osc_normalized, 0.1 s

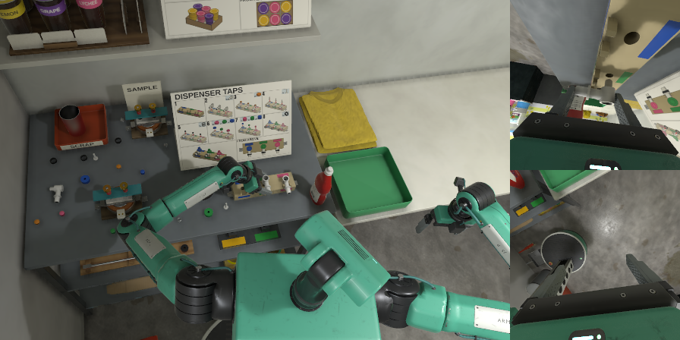R 308 -465 340, 0 0 -100, 0 -100 0, 110. L 587 32 84, 16 -69 -71, 97 23 -1, 70. Base. Camera -196 209 1453, 52 -8 -85, 0 -100 10

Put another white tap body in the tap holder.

[0.000, 0.000, 0.000, 0.000, 0.000, 0.000, -1.00, 0.000, -0.001, -0.015, 0.000, 0.000, 0.000, -0.12, 0.000, 0.000, 0.000]
